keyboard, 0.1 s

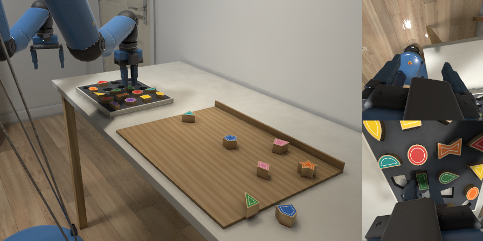R -186 407 1263, 0 100 0, -81 0 -58, 28. L -544 394 1436, 0 100 0, 97 0 23, 94. Base. Camera 462, 1 41 91, 100 -2 0

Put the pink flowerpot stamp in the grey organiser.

R> d7 r6 s7 z20
